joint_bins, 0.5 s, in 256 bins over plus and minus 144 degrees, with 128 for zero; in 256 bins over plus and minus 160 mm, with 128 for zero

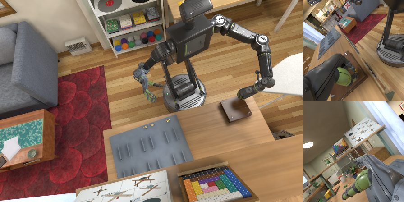R joints -24 26 72 142 86 -49 57, 315 -399 1211, 79 61 -8, 60 -73 32, 96, tips 15 -12 123, 21 106 124, 4 106 125, -13 107 122, -28 104 102. L joints 78 36 -87 67 120 -77 -86, 516 165 915, 2 0 -100, 33 94 0, 0, tips 18 -40 122, 16 -60 125, 7 -44 68, -10 -41 61, -22 -40 55. Torso joints 444. Base. Camera 813 -540 2226, -42 7 -91, 44 89 -14

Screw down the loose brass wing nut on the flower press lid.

128 128 128 128 128 128 128 255 128 128 128 128 128 128 128 128 128 128 128 128 128 128 128 130 127 126 126 130 125 124 18 128 132 129 128 124 128 128 128 130 128 128 130 128 128 130 128 128 128 128
